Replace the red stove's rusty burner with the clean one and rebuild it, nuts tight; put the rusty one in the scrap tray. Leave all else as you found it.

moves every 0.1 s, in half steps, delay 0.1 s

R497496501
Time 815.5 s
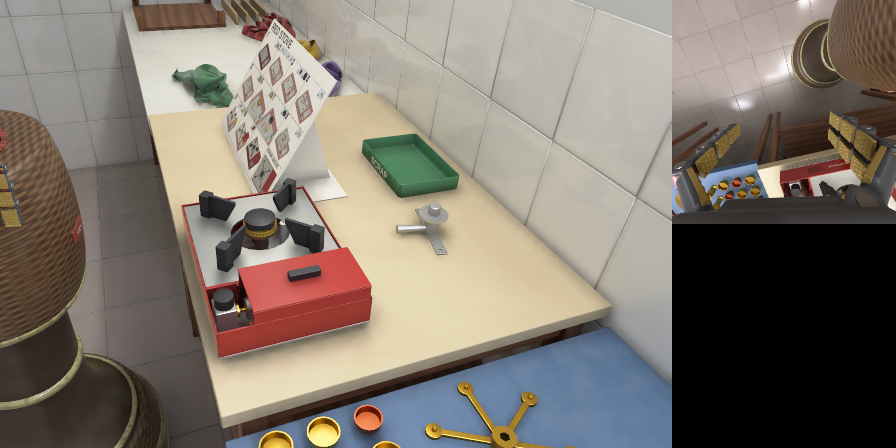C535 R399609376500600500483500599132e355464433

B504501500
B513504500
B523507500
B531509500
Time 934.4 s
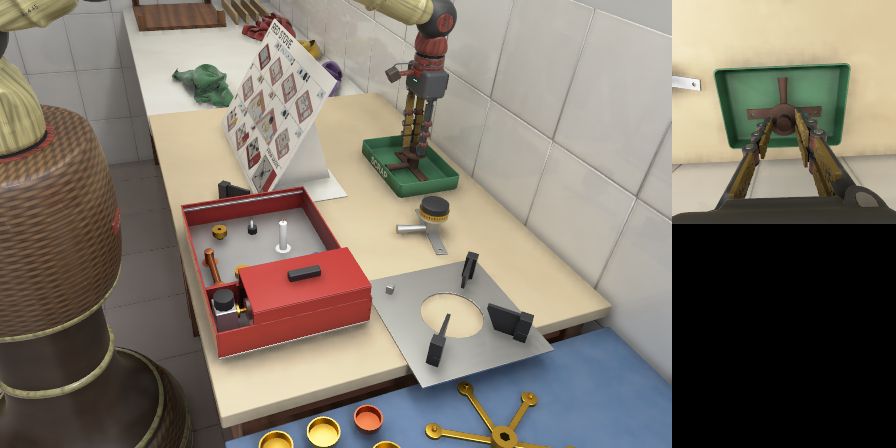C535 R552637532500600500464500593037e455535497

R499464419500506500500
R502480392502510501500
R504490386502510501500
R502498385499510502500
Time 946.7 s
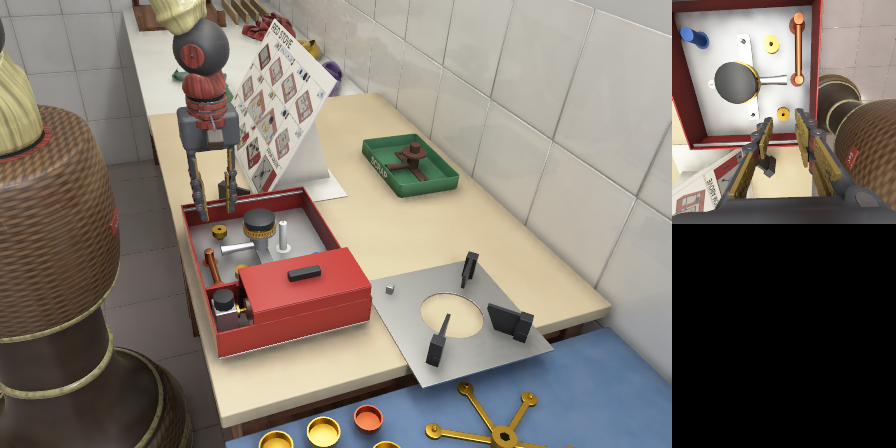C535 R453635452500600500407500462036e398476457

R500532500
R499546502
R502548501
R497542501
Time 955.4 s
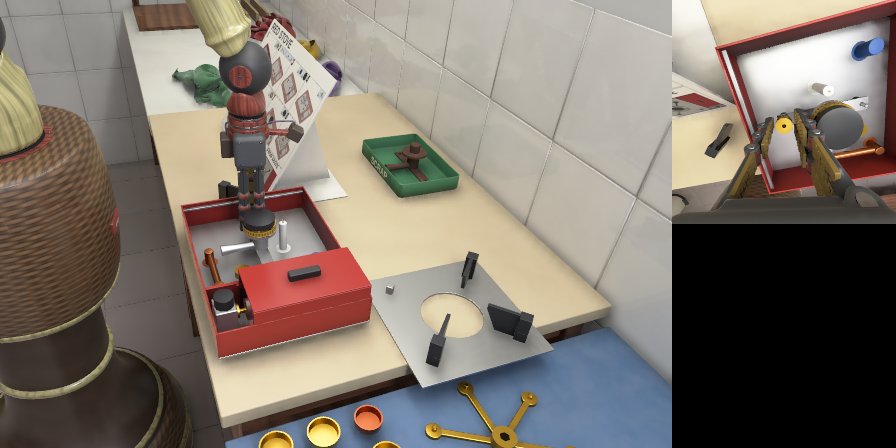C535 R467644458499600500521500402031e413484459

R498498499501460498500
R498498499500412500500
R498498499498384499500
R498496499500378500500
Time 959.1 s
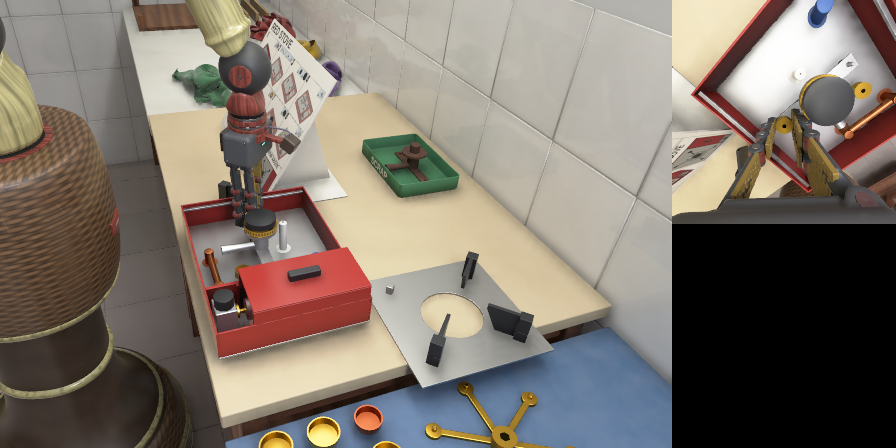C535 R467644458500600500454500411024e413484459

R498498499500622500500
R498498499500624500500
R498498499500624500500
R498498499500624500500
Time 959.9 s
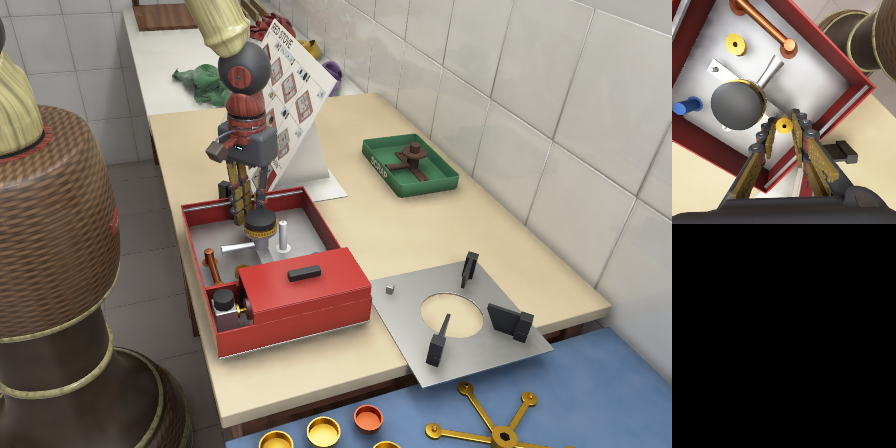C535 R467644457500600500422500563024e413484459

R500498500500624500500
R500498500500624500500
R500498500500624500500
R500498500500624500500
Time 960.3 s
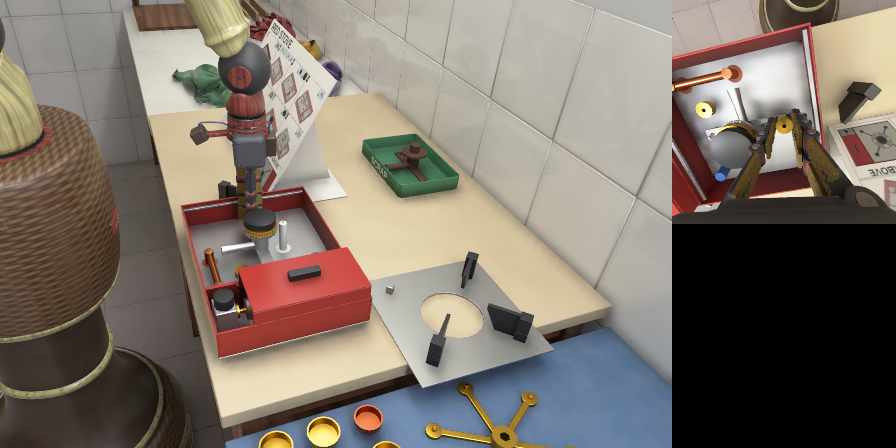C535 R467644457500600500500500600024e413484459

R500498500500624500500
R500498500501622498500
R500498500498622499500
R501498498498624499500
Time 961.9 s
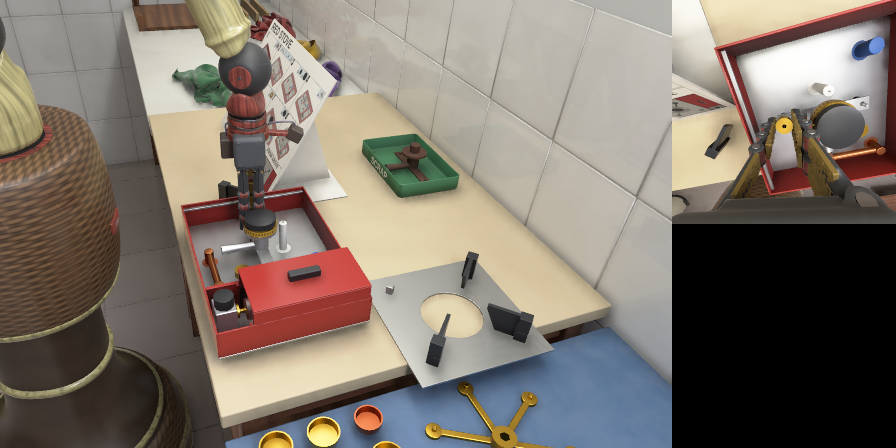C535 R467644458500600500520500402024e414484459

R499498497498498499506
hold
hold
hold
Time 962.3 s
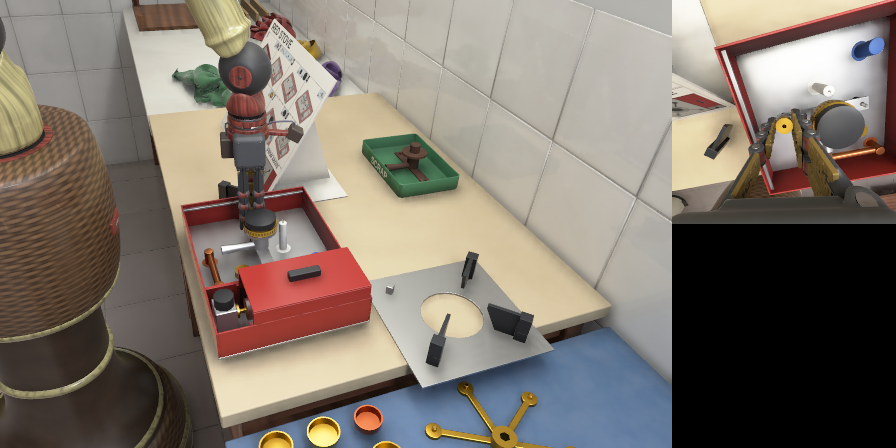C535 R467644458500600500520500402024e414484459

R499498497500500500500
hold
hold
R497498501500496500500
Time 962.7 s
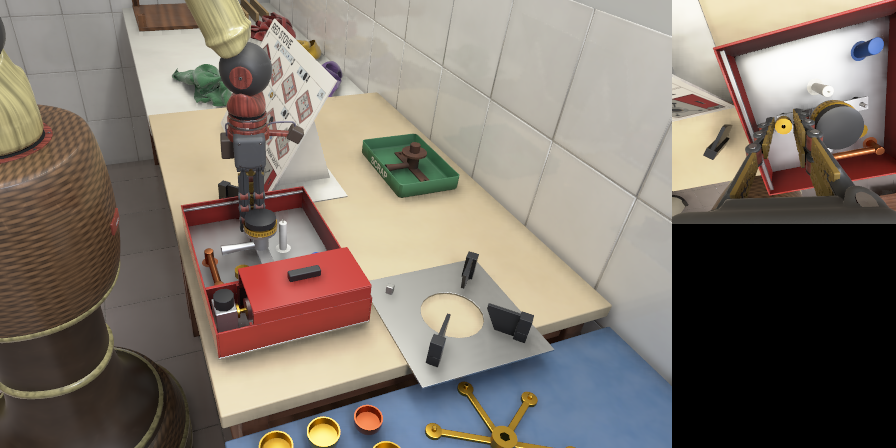C535 R467644457500600500520500402030e414485459

R497498501500460500500
R498496499500412500500
R498496499501384498500
R498496499500378500500
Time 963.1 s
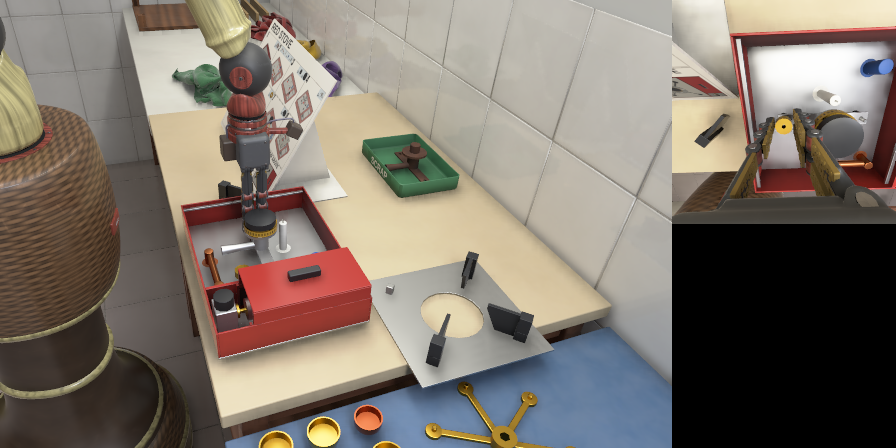C535 R467644458500600500557500418030e414484459

R496498498500378500500
R498498499500376500500
R498498499500376500500
R498496499500376500500
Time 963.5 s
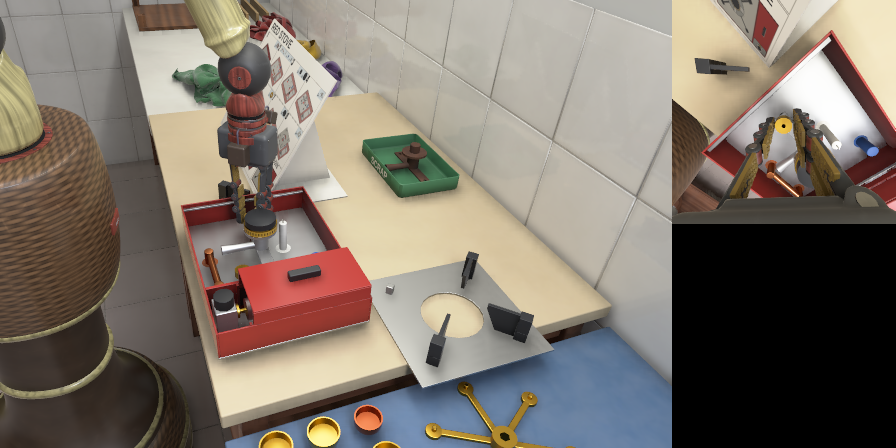C535 R467644458500600500600500493030e414484459

R498496499500376500500
R498496499500378500500
R498498499500378500500
R498498499500376500500
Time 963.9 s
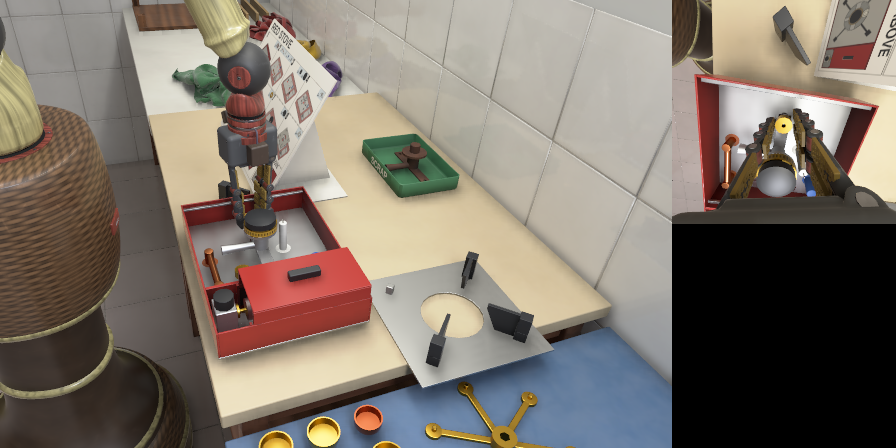C535 R467644458500600500568500573030e413484459

R498498499500376500500
R498496499500376500500
R498496499500378500500
R498498499500378500500
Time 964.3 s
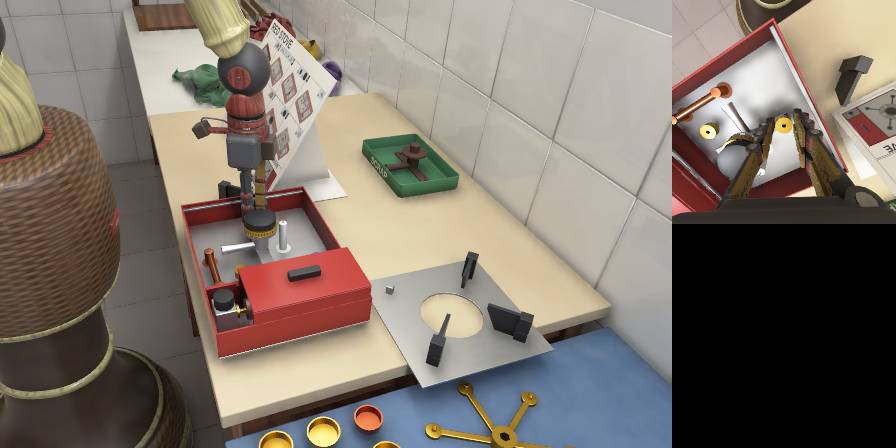C535 R467644458500600500486500599030e413484459

R498498499500376500500
R498498499500376500500
R498496499500376500500
R498496499498376499500
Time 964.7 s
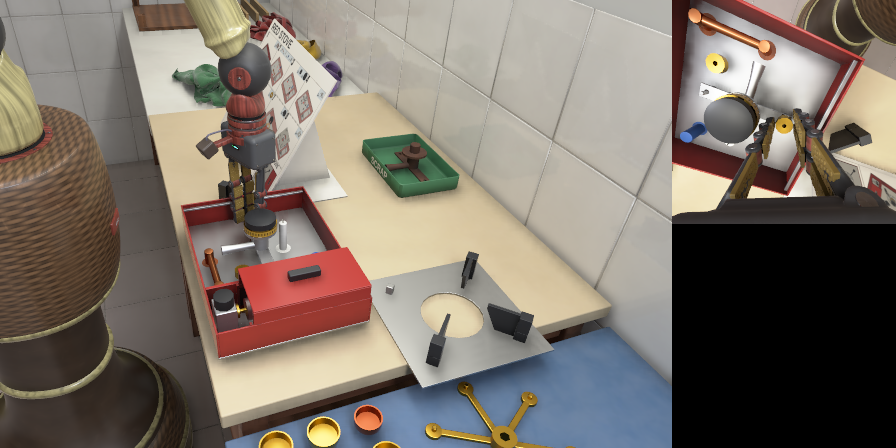C535 R467644458500600500420500560030e414484459

R498496499498376499500
R497498501500378500500
R498498499500378500500
R500498500500376500500
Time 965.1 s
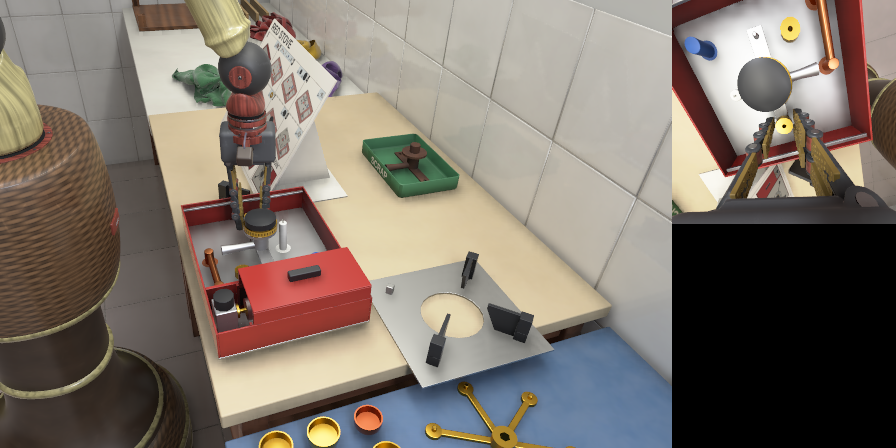C535 R467644458500600500406500465030e414484459

R498496499500376500500
R498496499500380500491
R498496499500418500500
R498498499502464501500
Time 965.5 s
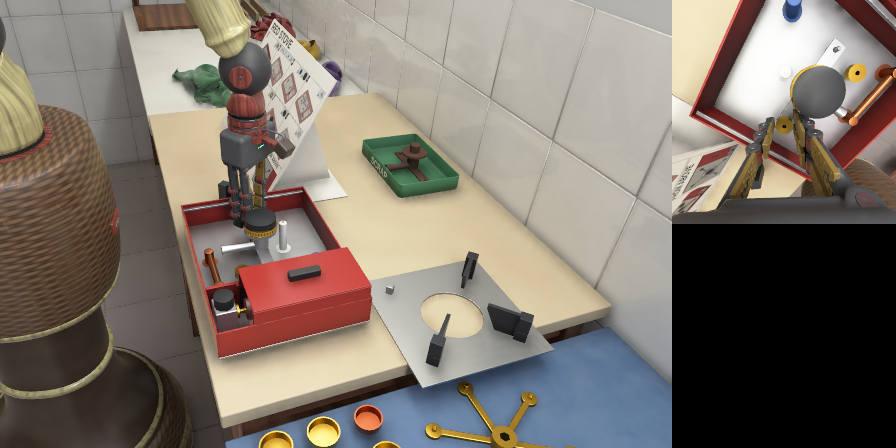C535 R467644458500600500457500410030e414484459

hold
hold
hold
R498496499498504499500
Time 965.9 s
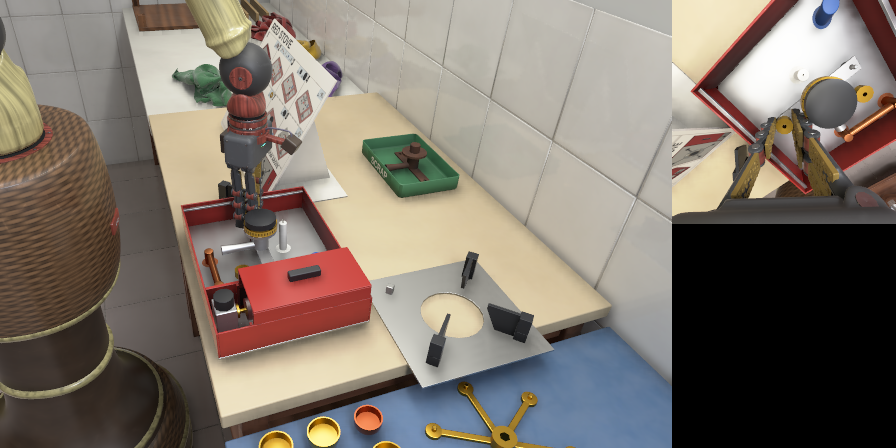C535 R467644458499600500472500404025e414485459

R498496499498540499495
R498496499501588498500
R498496499501616498500
R498496499500622500500
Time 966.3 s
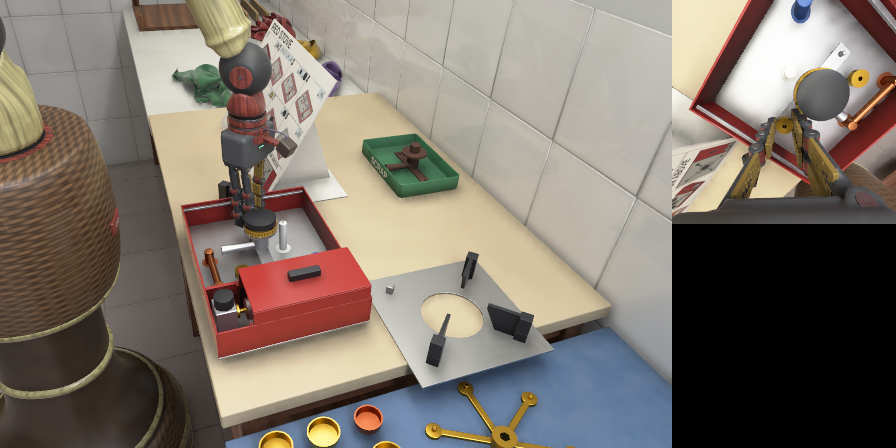C535 R467644458500600500436500423024e414484459

R498498499500624500500
R498498499500624500500
R498498499500624500500
R498498499500624500500
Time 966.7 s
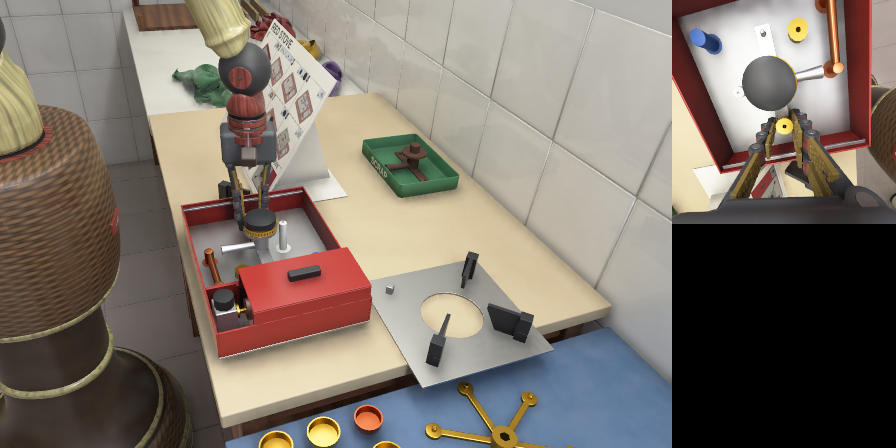C535 R467644457500600500400500501024e414485459

R497498501500624500500
R499498502501622498500
R499498502501622498500
R500498500500624500500
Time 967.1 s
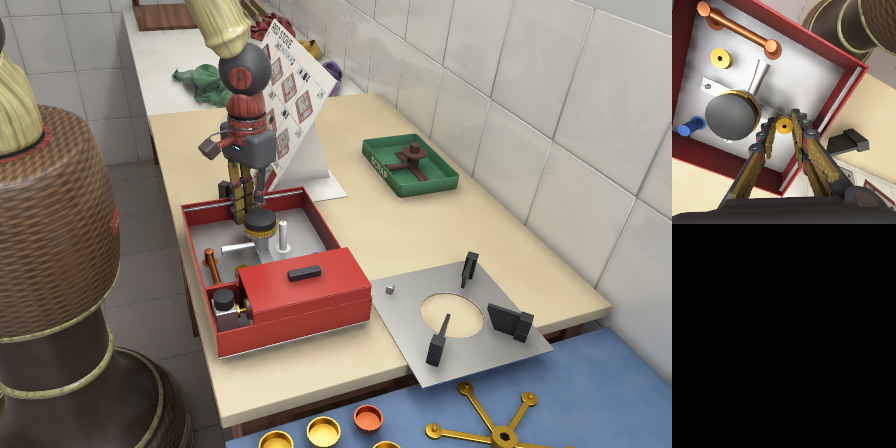C535 R467644457500600500438500578024e414485459

R500498500500624500500
R500498500501624498500
R500498500501624498500
R502498501501624498500
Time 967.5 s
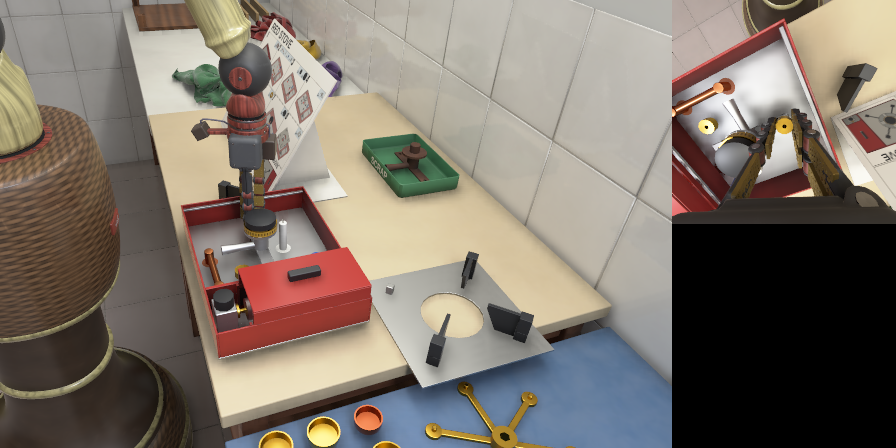C535 R467644457500600500522500598024e414485459

R502498501500624500500
R502498501500624500500
R500498500500622500500
R501498498499622497500
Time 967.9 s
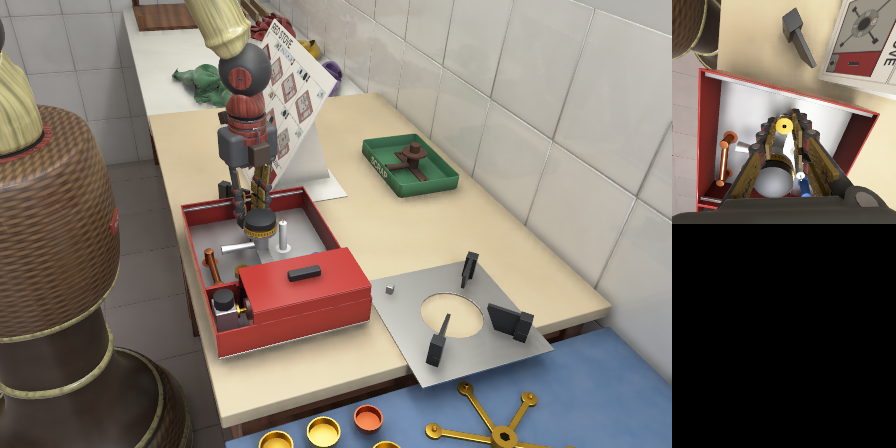C535 R467644458499600500590501544024e414485459

R501498498498624499500
R501498498500624500500
R501498498501624498500
R501498498500624500500
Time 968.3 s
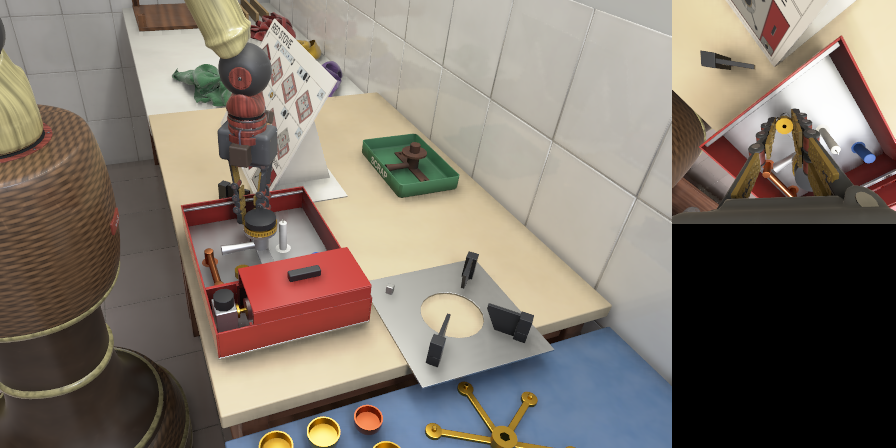C535 R467644458500600500591501458024e414485459

R501498498498624499500
R501498498498620499500
R499498497500582500500
R499498497500536500500
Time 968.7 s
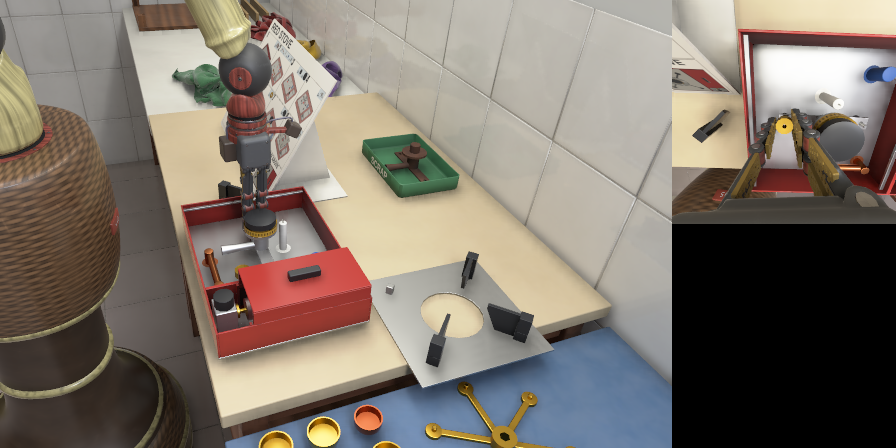C535 R467644458500600500527500404024e414485459

hold
hold
R499498497500500500510
R499498497500500500506
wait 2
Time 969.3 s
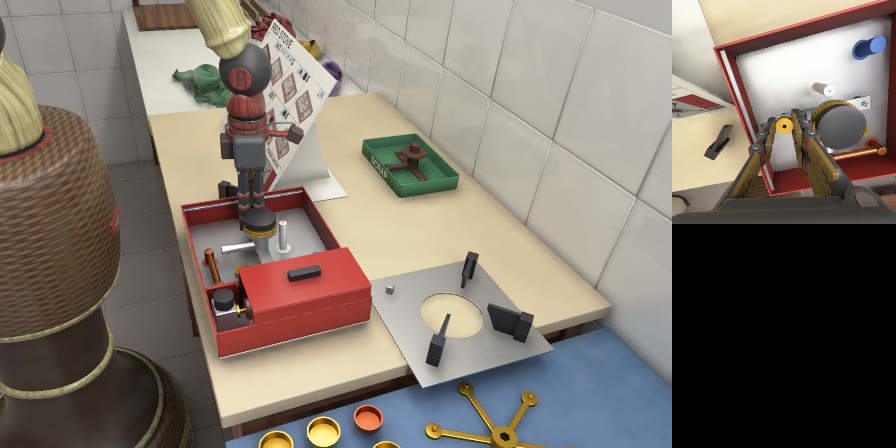C535 R467644458500600500519500402024e414485459

hold
hold
R498496499500496500500
R497496501501458498500
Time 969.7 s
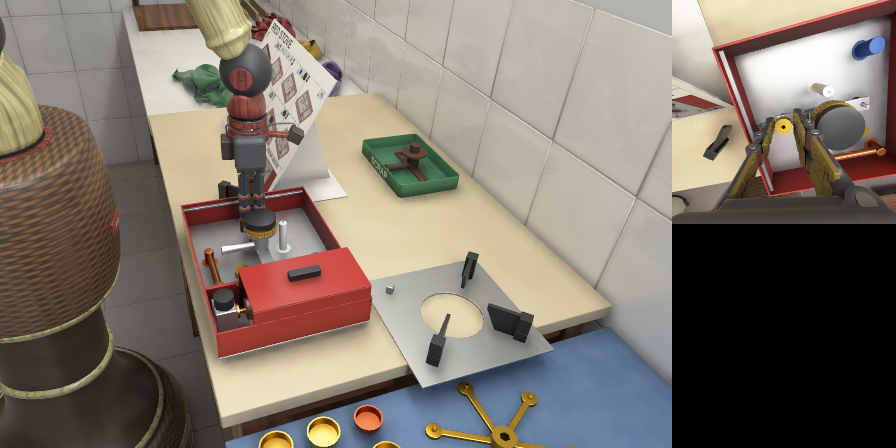C535 R467645457499600500520500402030e414485459

R497496501501412498500
R496498498500384500500
R498496499500378500500
R498498499500376500500
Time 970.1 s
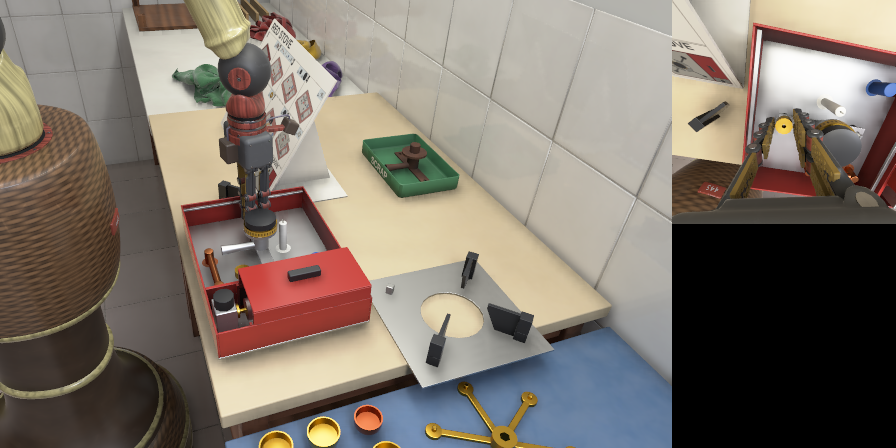C535 R467644457500600500574500433030e414485459

R500496500500376500500
R498498499500376500500
R498496499500378500500
R496498498500378500500
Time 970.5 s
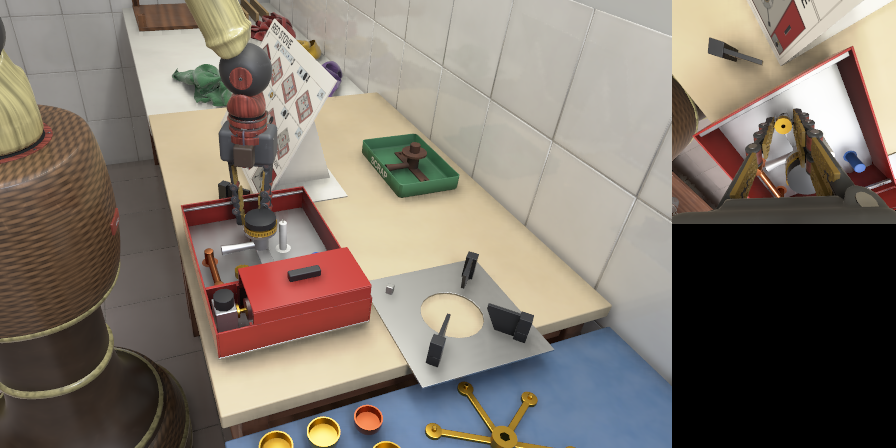C535 R467644458500600500599500516030e414485459

R498496499500376500500
R498498499500376500500
R498496499500376500500
R498498499500378500500
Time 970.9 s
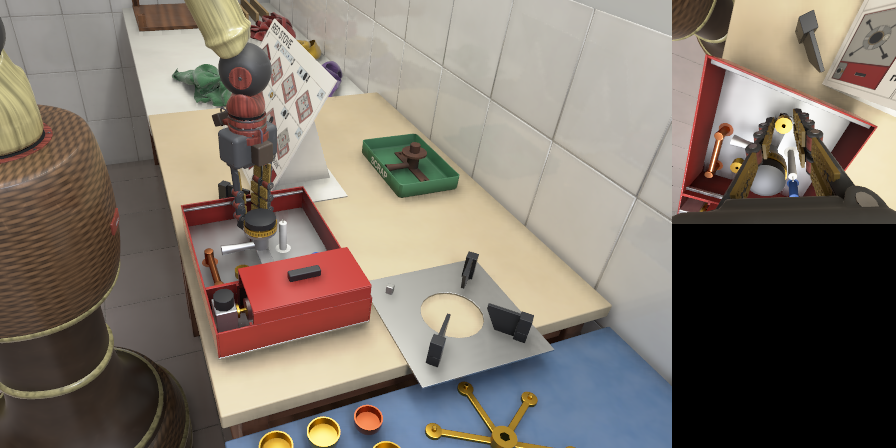C535 R467644458500600500550500587030e414485459

R498496499500378500500
R498498499500376500500
R498496499500376500500
R498498499500376500500
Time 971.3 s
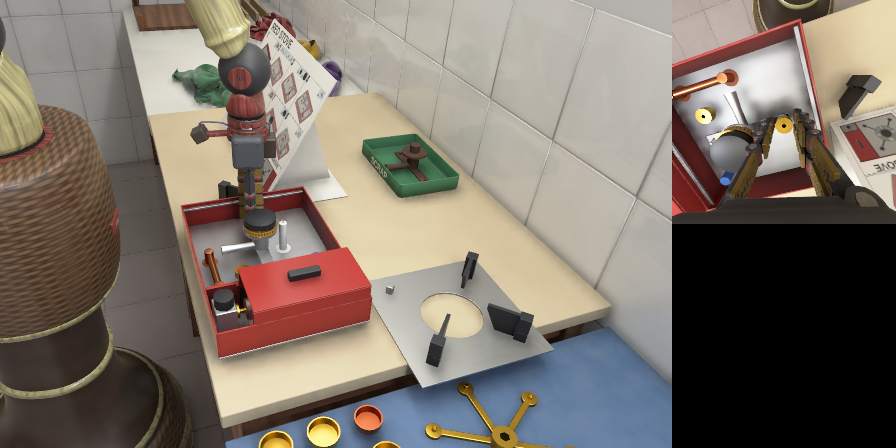C535 R467644458500600500464500593030e414485459

R498498499500378500500
R498498499500378500500
R500496500500376500500
R498496499500376500500
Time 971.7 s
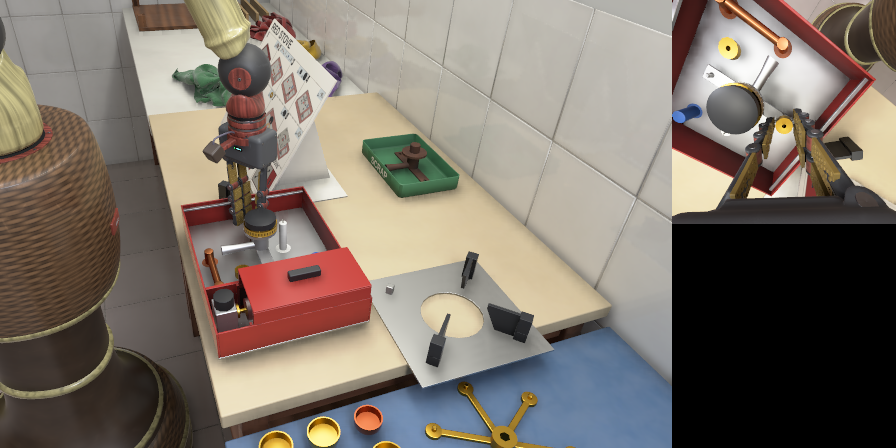C535 R467644458500600500405500531030e414485459

R498498499500376500500
R498498499500376500500
R498496499500378500500
R498496499500378500500
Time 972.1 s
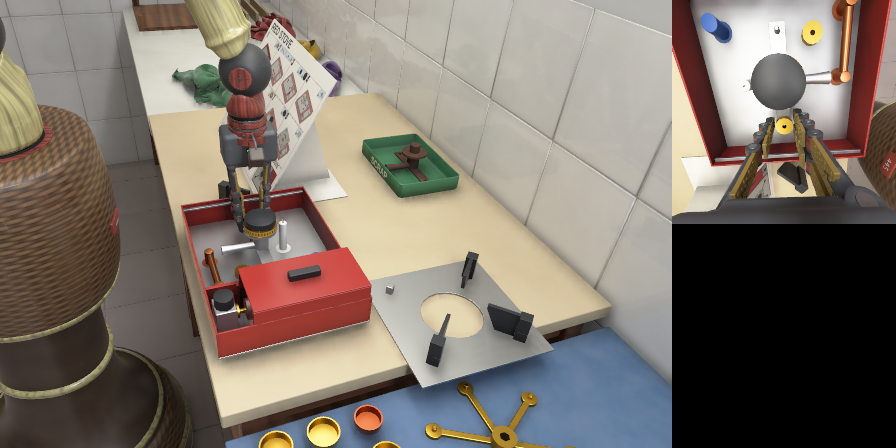C535 R467644458500600500416500445030e414485459

R498498499500380500491
R498498499500416500500
R498496499500464500500
hold
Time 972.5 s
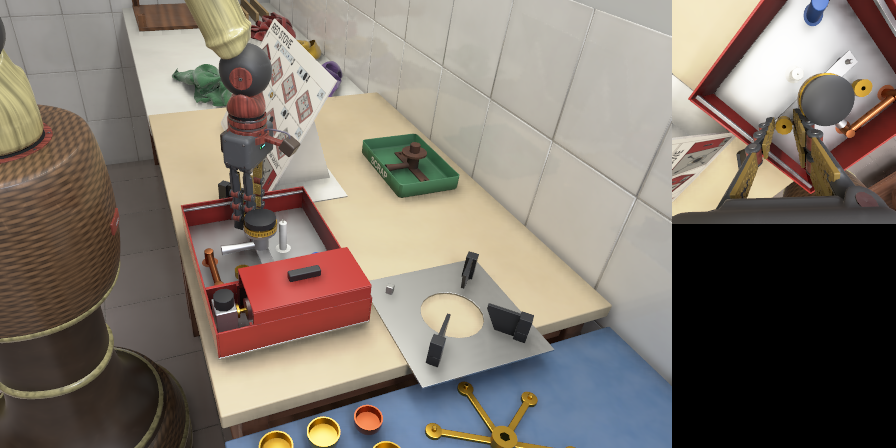C535 R467644457500600500471500404030e414485459

hold
hold
R498498499
hold
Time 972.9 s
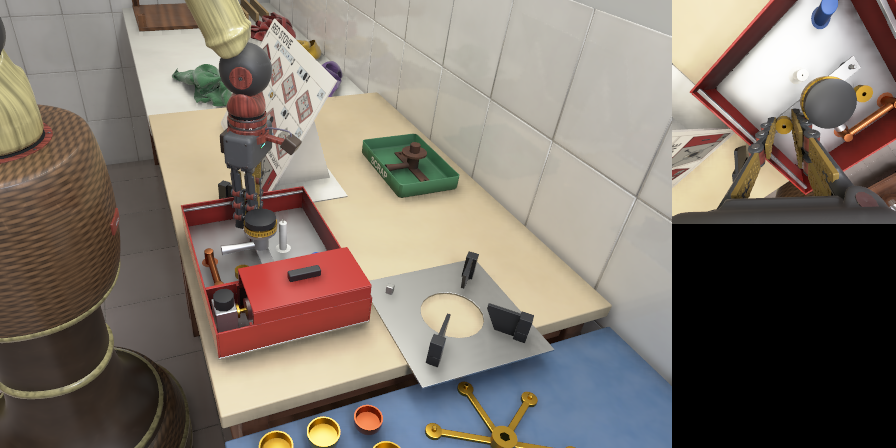C535 R467644457500600500472500404025e414485459

R498498499500502500496
R498498499500540500500
R498498499501588498500
R498498499501616498500
R498498499500622500500
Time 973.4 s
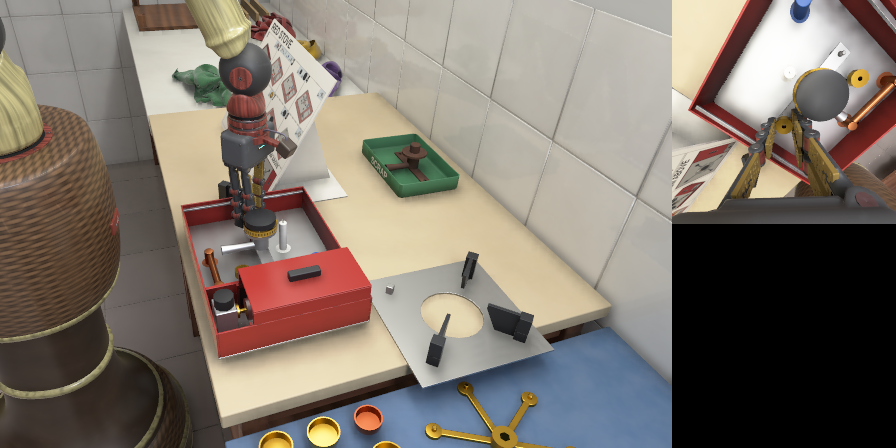C535 R467644457500600500436500423024e414485459

R497498501500624500500
R499498502500624500500
R499498502500622500500
R500498500501622498500
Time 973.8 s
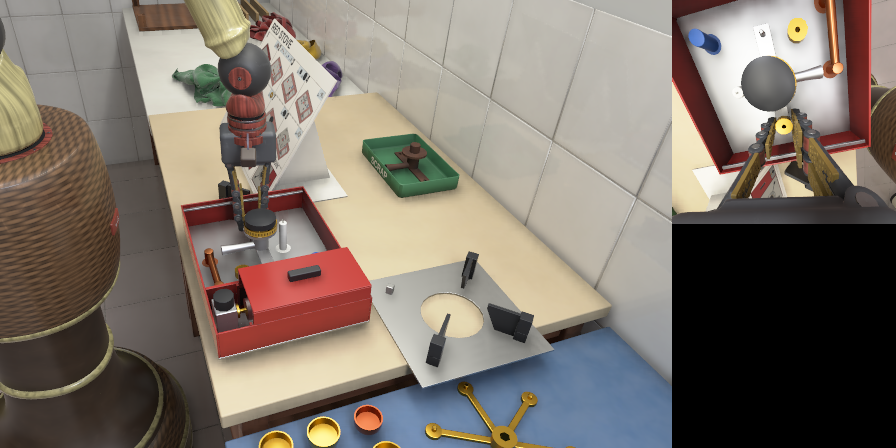C535 R467644457500600500400500501024e414485459

R500498500501624498500
R500498500501624498500
R500498500500624500500
R502498501500624500500
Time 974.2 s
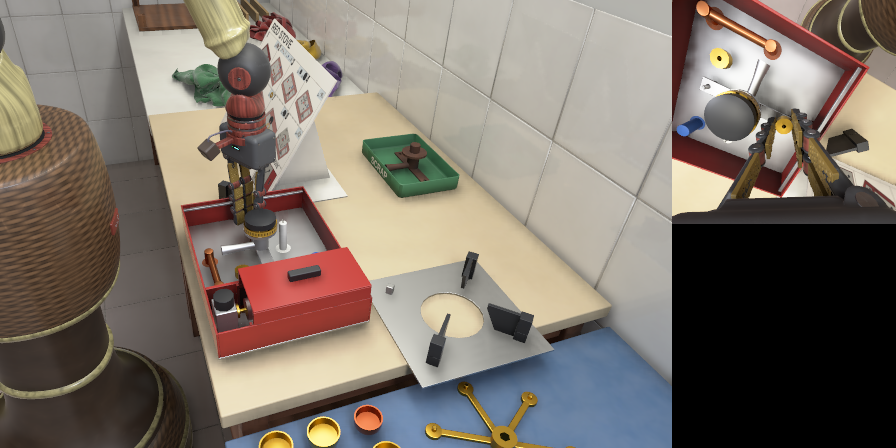C535 R467644457500600500438500578024e414485459

R502498501500624500500
R502498501501624498500
R501498498499624497500
R501498498499622497500
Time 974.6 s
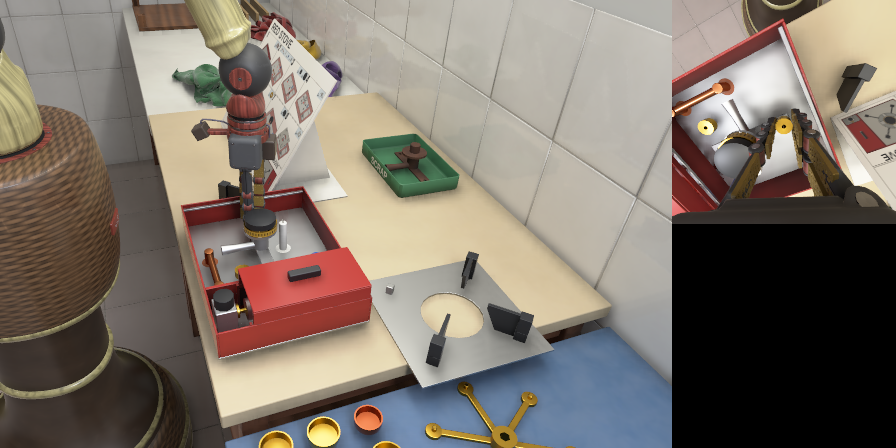C535 R467644458499600500522500597024e414485459

R501498498500622500500
R501498498500624500500
R501498498500624500500
R501498498498624499500
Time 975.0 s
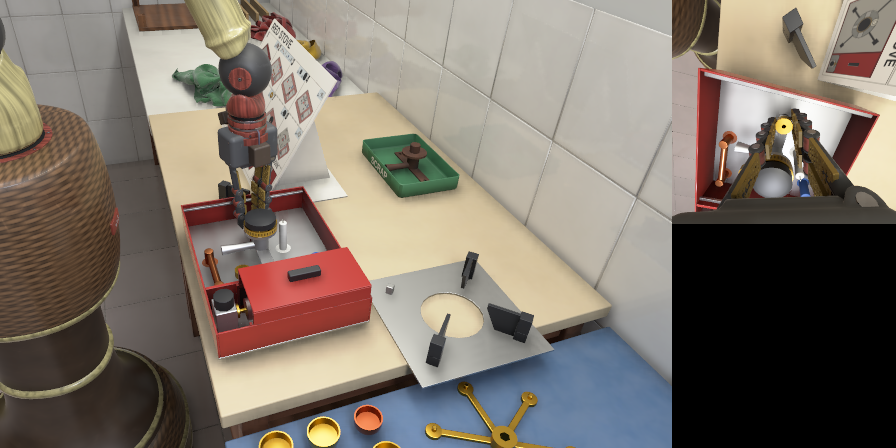C535 R467644458499600500590500544024e414485459

R501498498498624499500
R499498497500624500500
R499498497501624498500
R499498497499624497500
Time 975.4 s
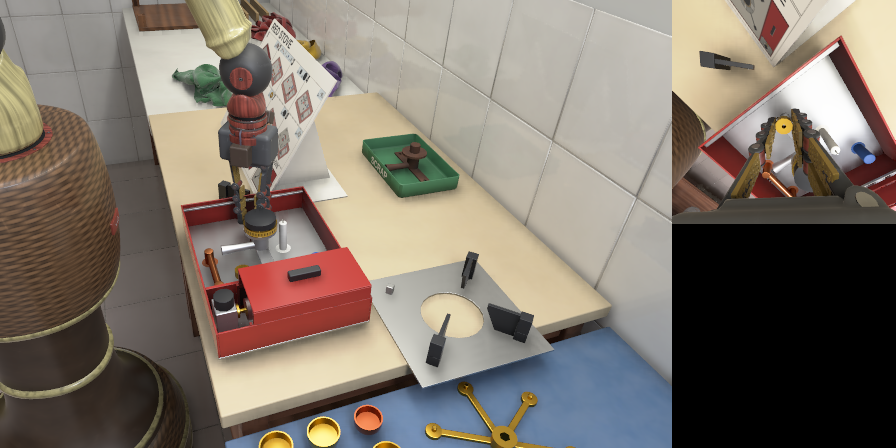C535 R467645458500600500591501458024e414485459

R499498497498622499500
R499498497500620500500
R498498499500584500500
R498498499500536500500
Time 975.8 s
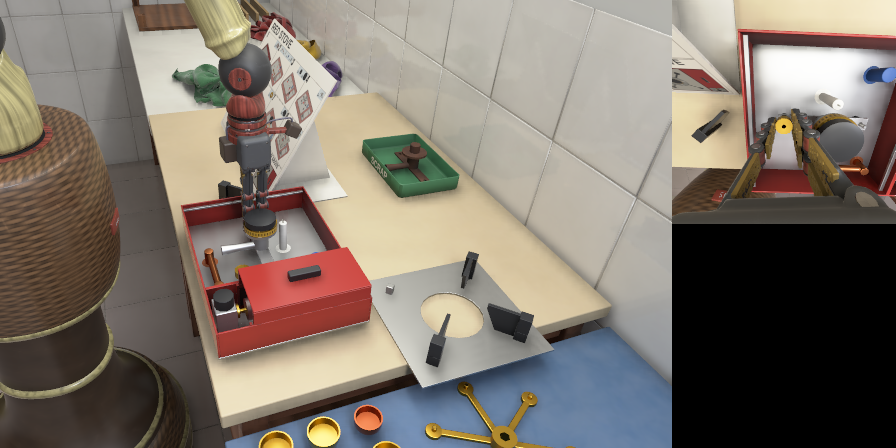C535 R467645458500600500535500407024e414485459

hold
hold
R498498499500500500510
R498498499500500500506
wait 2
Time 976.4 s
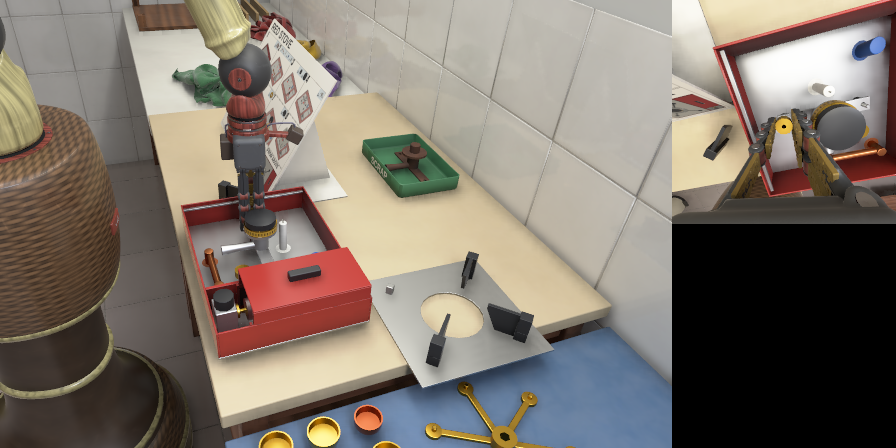C535 R467645458500600500520500402024e414485459

hold
hold
R498496499500482500500
R498496499500440500500
